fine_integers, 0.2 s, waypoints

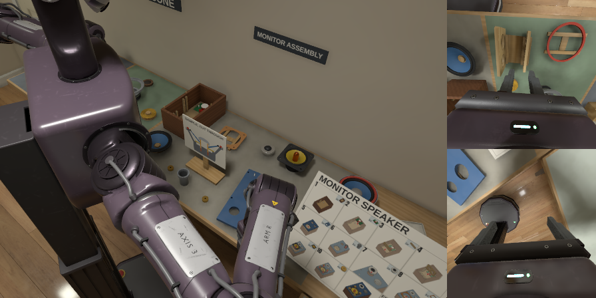R 300 -311 192, 0 0 -100, 0 -100 0, 110. L 131 580 166, 0 0 -100, -38 92 0, 30. Base. Camera 51 -604 979, 33 62 -71, 89 -45 2
30034,-31142,19237,31402,0,-42,11000,13105,58036,16577,-6122,30781,39,3002,0,0,0

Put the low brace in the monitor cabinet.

30088,-31142,19275,31408,2,-20,11000,10838,58425,12350,-6117,30810,83,3002,-7,-7,3
